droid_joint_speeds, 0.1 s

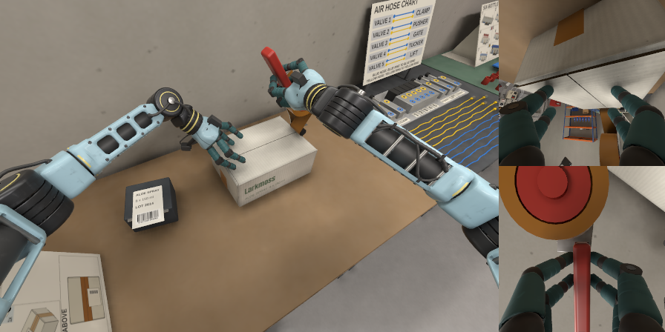R joints 58 40 -56 107 18 -43 -75, 657 -83 311, 91 38 -19, -42 72 -56, 16, tips 19 -16 129, 19 16 130, -19 16 129, -19 -16 130. L joints 66 28 -65 68 -77 66 32, 587 39 135, 6 -70 -71, 100 8 0, 80, tips 19 48 131, 19 -47 131, -19 -48 131, -19 48 131. Torso joints 751. Base. Head 0 49. Camera 131 -1 588, 66 0 -75, 0 -100 0

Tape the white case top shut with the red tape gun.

[-0.23, -0.26, -0.25, 0.11, -0.79, -0.21, 0.00, 0.99, 0.000, 0.000, 0.000, 0.000, 0.000, 0.000, 0.000, 0.000, 0.000, 0.000, 0.000, 0.000, 0.00, 0.00, 0.00, 0.00, 0.00, 0.00, 0.00, 0.21, 0.000, 0.000, 0.000, 0.000, 0.000, 0.000, 0.000, 0.000, 0.000, 0.000, 0.000, 0.000, 0.000, 0.000, 0.000, 0.00, 0.00, 0.00]
